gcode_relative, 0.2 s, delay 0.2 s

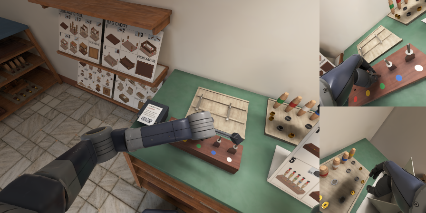R 494 -614 198, -1 -4 -100, -30 -95 4, 27, tips 15 26 124, 24 68 125, 6 67 126, -10 40 66, -22 39 60. L 436 -161 93, -3 -2 -100, -92 39 2, 0, tips 15 -37 124, 16 -52 126, 7 -45 63, -10 -43 55, -22 -41 51. Base. Camera 112 1 649, 65 3 -76, 4 -100 0

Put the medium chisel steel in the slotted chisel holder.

T1 G91 G1 X0.0 Y0.0 Z0.0 A0.0 B0.0 C0.0 S26.6
T2 G91 G1 X-0.1 Y-0.1 Z-0.4 A0.0 B0.0 C0.0 S2.7
T2 M100 (thumb) 0.3 3.2 0.1
T2 M100 (index) -0.1 -3.0 0.1
